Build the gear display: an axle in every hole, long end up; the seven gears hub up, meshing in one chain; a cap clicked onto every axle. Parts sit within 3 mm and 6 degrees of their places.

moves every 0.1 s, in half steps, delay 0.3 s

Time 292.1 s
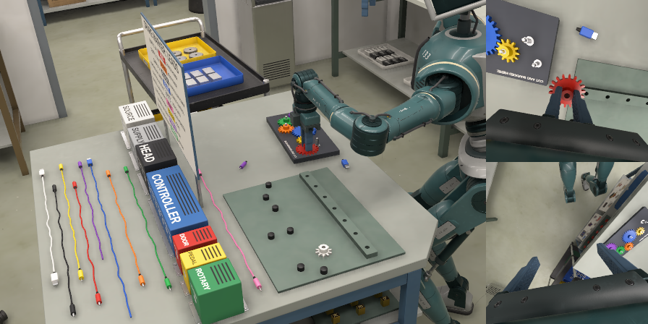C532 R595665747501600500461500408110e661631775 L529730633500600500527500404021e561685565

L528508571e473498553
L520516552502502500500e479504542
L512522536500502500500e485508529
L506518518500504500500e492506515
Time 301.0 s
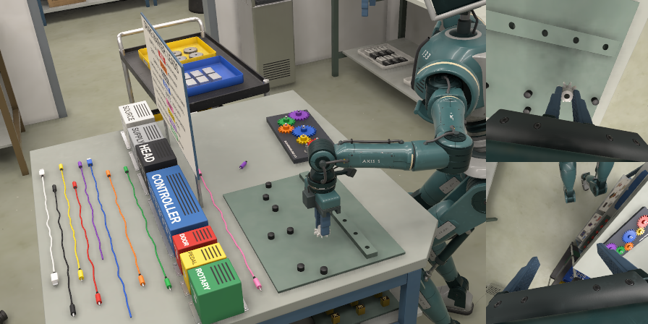C532 R595665747501600500461500408110e661631775 L529733538500600500530500405020e604685538

L500500609502506499500
L500500609502506499500
L502500608500506500500
L502500608500506500500
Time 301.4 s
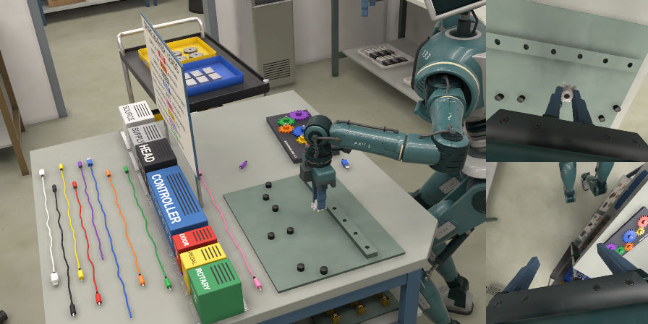C532 R595665747501600500461500408110e661631775 L529730560499600499526500404020e601684539

L500500607502506500500
L500500607
L500500607500504498500
Re502500500 L500500607500506498500e432498543
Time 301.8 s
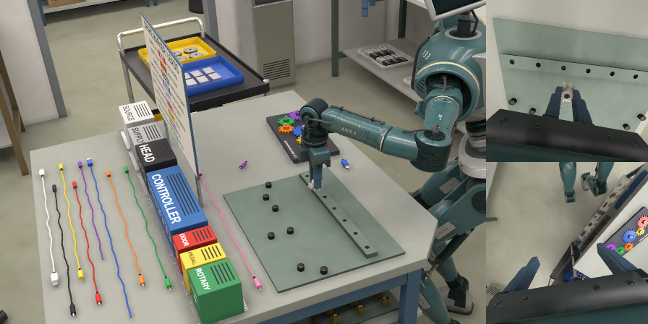C532 R595665747501600500461500408110e661631775 L530730584500600499522499402020e591685542

L500500607500506500500
L500498607501506502500
L502500608502506500500
L500500607502506500500
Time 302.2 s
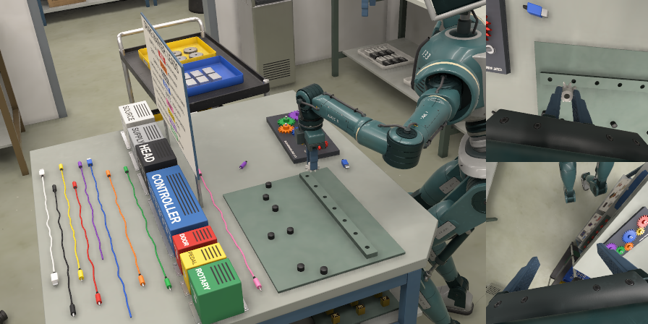C532 R595665747501600500461500408110e661631775 L529730607501600500519500402020e576685550

L501502605500506500500
L501504595500506500500e449496572
L501508581e460494564
L500514560502504500500
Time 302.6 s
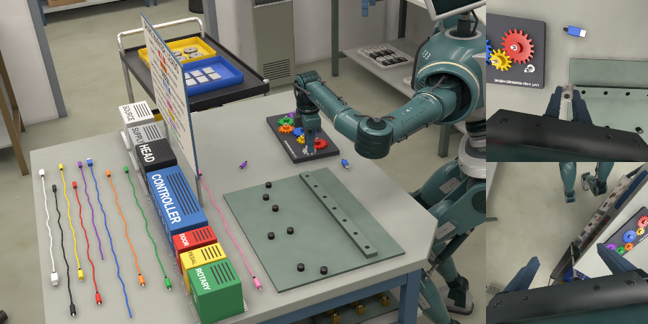C532 R595665747501600500461500408110e661631775 L529730631500600500514500401020e562685564

L501522539502506500500
L501520521
L500514508500504500500
hold
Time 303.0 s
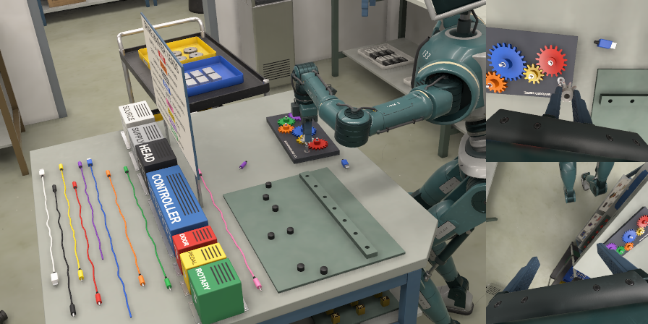C532 R595666748501600500461500408110e661631775 L530731648500600500511500401020e552685578

hold
hold
L500500500
hold
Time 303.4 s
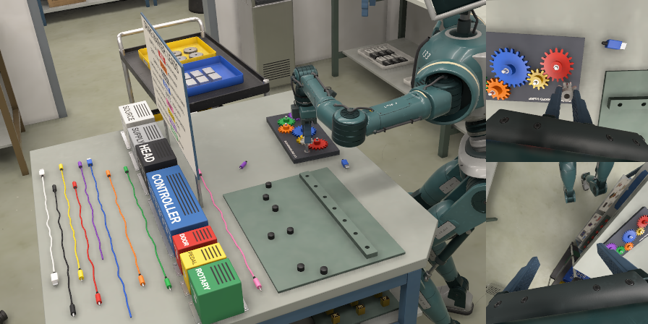C532 R595665747501600500461500408110e661631775 L530735651500600500508500400020e551686580

hold
L500506500
L500512500
L500514500
L500514500
L500514500
L500516500
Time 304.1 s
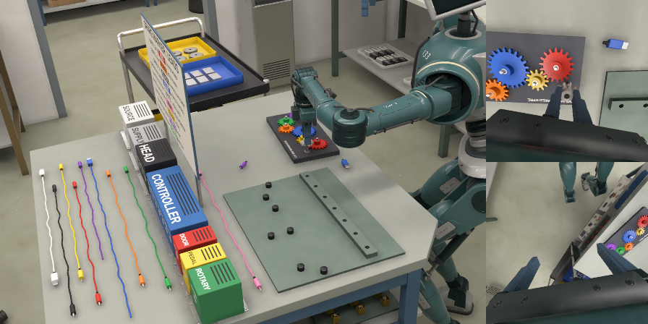C532 R595665747501600500461500408110e661631775 L530736651500600500508500400020e551687580

L500518500
L500520500
L500514500
L500512500
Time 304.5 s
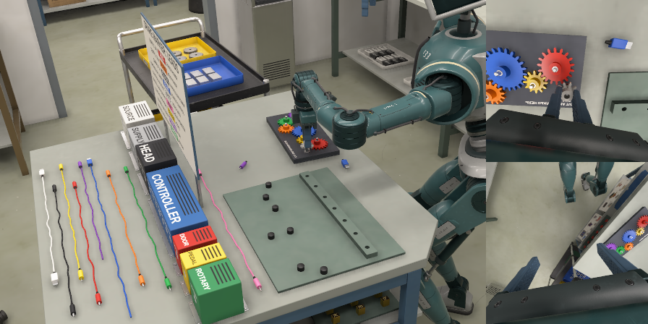C532 R595665747501600500461500408110e661631775 L530739651500600500508500400020e551688580

L500508500
hold
hold
L500500500500500500510
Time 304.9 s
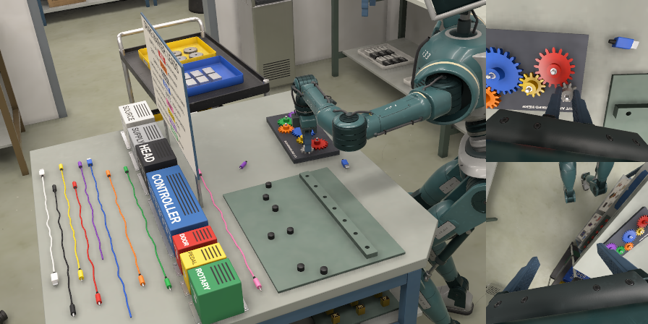C532 R595665747501600500461500408110e661631775 L530743651500600500508500400020e551689580

L500500500500500500509
hold
hold
hold
hold
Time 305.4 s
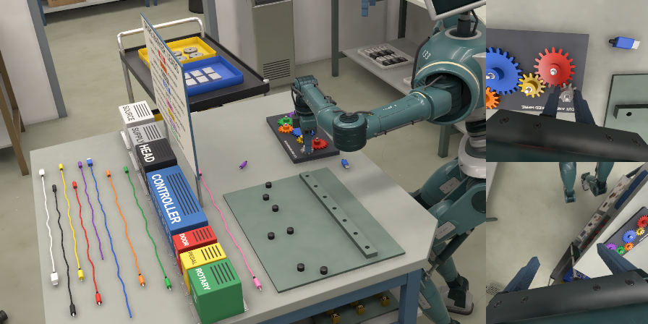C532 R595665747501600500461500408110e661631775 L530743651500600500508500400030e551690580

L500480500500500500503
L497460497
L486450482500498500500
L470452462500494500500
L453466441500492500500
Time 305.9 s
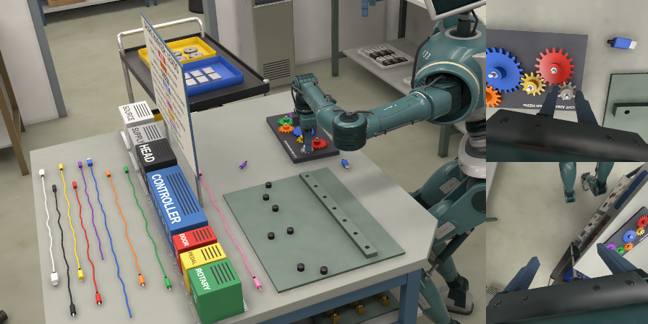C532 R595665747501600500461500408110e661631775 L529740651500600500508500400032e551689580

L442480426500490500500e522488462
L434492416500490500500e522492462
L431498413500490500500e520498470
L431502411500490500500e516502477
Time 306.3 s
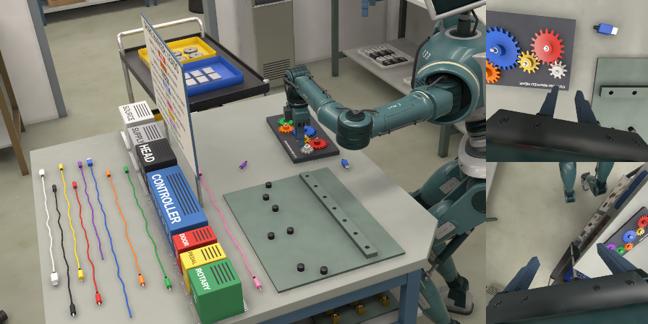C532 R595665747501600500461500408110e661631775 L522731641500600500512500401032e554686576

L431504413500488502500e513502482
L440514424500488502500e505504489
L452522437498490500500e503504495
L465530457498490500500
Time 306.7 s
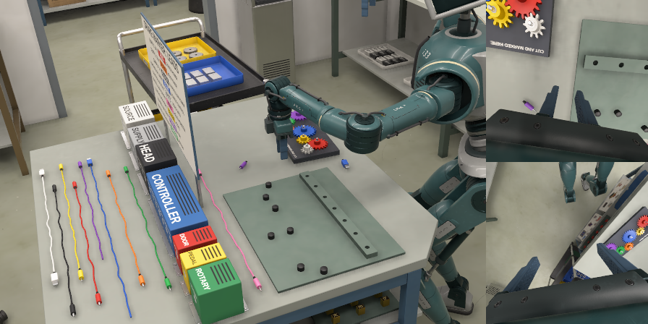C532 R595666747501600500461500408110e661631775 L507731622500600501520501402032e558685569

L479532476500490502500
L490526489500492502500
L497516497500494502500
L500508500500496500500
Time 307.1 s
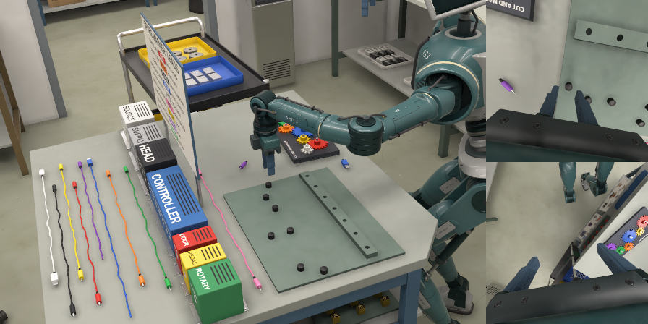C532 R595665747501600500461500408110e661631775 L498736610501600500528500404032e559686568

hold
hold
hold
hold
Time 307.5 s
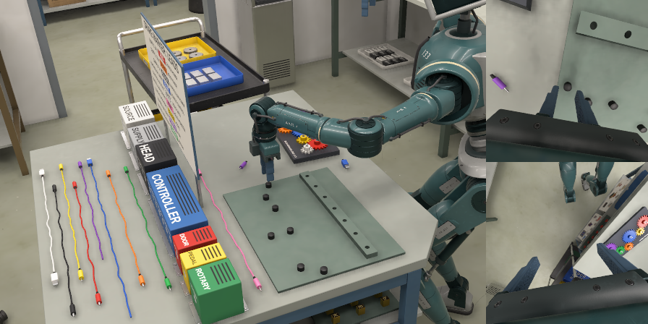C532 R595665747501600500461500408110e661631775 L497739609500600500532500405032e559687567

L500514500
L500526498
L500532498
L500528498
L500522500
L500514500
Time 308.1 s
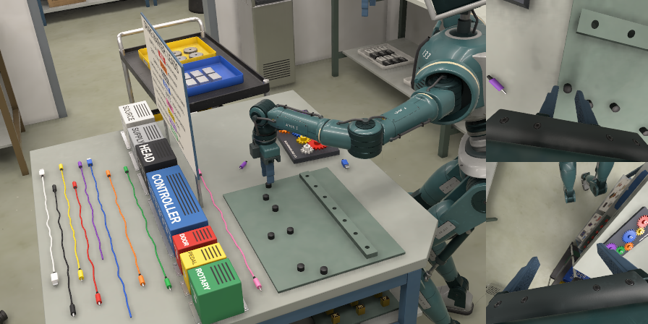C532 R595665747501600500461500408110e661631775 L497742609500600500532500405032e559688567

hold
L500502500
L500500500500500500468
hold
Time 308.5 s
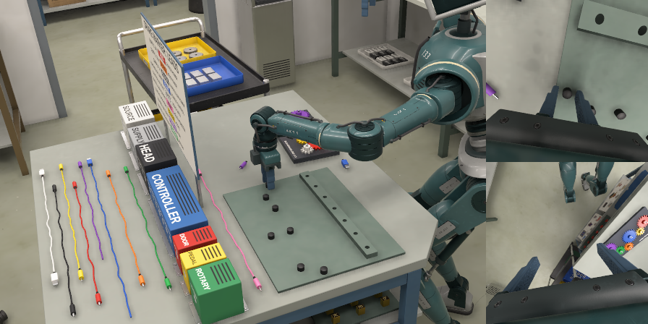C532 R595665747501600500461500408110e661631775 L497747609500600500532500405032e559690567

hold
hold
hold
hold
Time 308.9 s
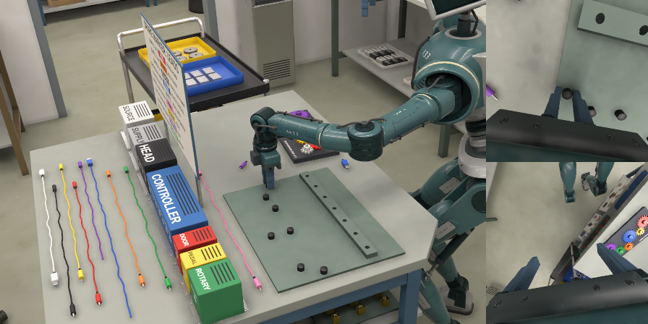C532 R595665747501600500461500408110e661631775 L497747609500600500532500405018e559690567

L500482500
L501462502
L503442511
L506434524
L515440549e486478517
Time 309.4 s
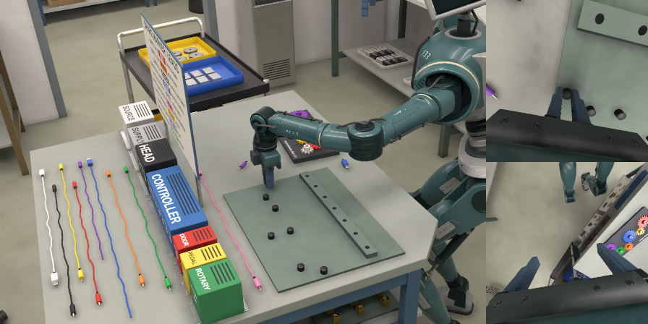C532 R595665747501600500461500408110e661631775 L497746609500600500532500405017e559689567

L523452576e481480528
L529472593e476488537
L531490600e473498545
L531498602e471498553
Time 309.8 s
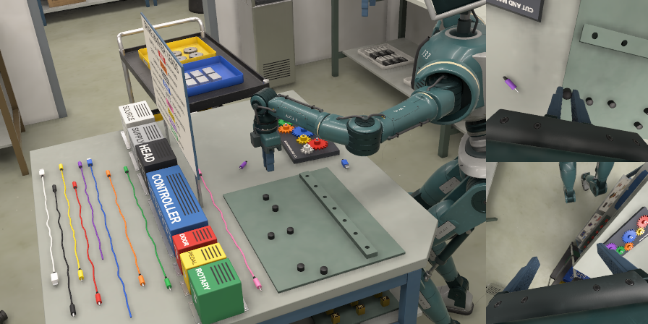C532 R595665747501600500461500408110e661631775 L499733615500600500532500405017e558686569

L531500602e472498555
L532500605e473496561
L532500605
L530500604
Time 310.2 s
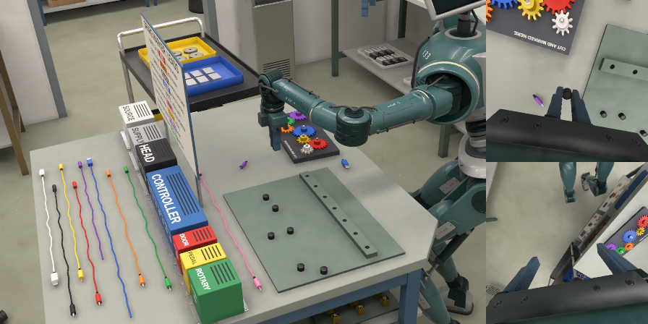C532 R595666747501600500461500408110e661631775 L505729636500600500532500405017e552684579

L531500602
L532500603
L532500605
L530500604e493490587
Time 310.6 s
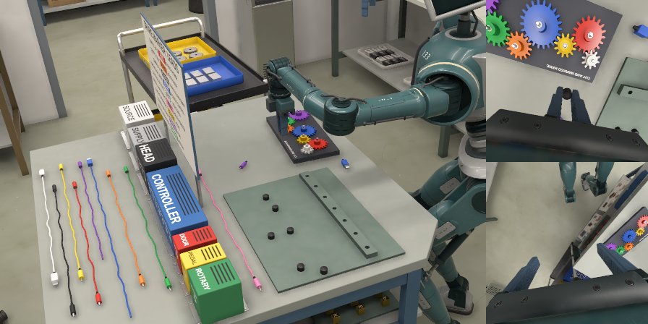C532 R595665747501600500461500408110e661632775 L512729659500600500532500405017e546684593

Re500500502 L531500602
L531498602
L531500602
L527508593
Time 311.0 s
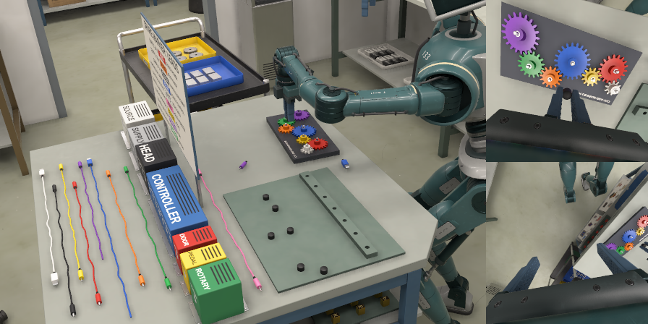C532 R595665747501600500461500408110e661632774 L518729678500600500532500405017e544683612

L522508578
L517514556
L513520538
L505520520
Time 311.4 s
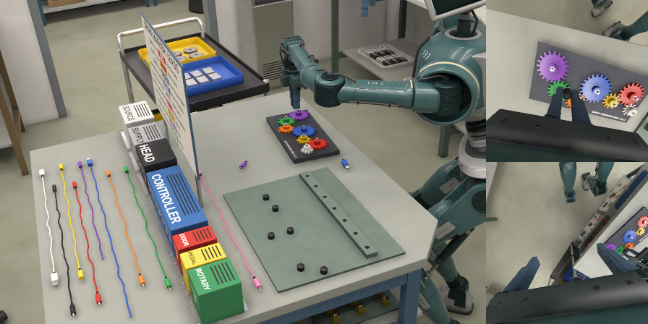C532 R595666748501600500461500408110e661632775 L525729703500600500532500405017e546682632

L502514509
hold
L500502500
hold
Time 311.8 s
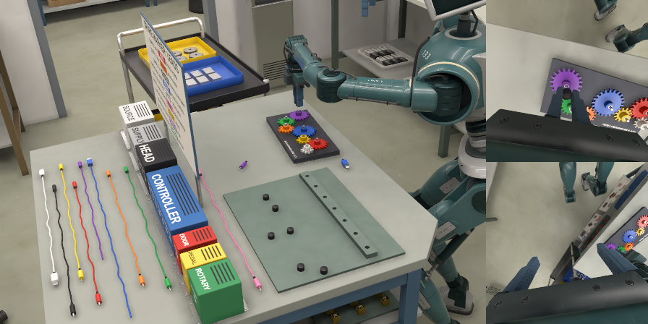C532 R595665747501600500461500408110e661632775 L528733712500600500532500405017e548684640

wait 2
L500506500
L500510500
L500514500
L500516500
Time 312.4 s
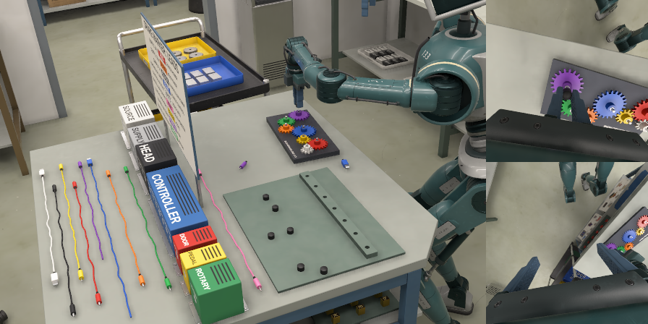C532 R595665747501600500461500408110e661632775 L528734712500600500532500405017e548684640

L500516498
L500514498
L500510500
hold
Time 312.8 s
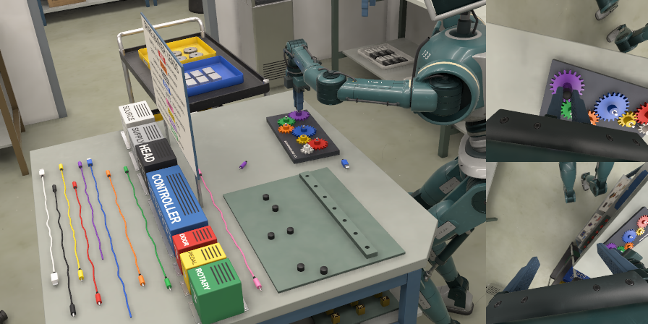C532 R595665747501600500461500408110e661632775 L528737712500600500532500405017e548686640

hold
hold
L500508500
L500514500
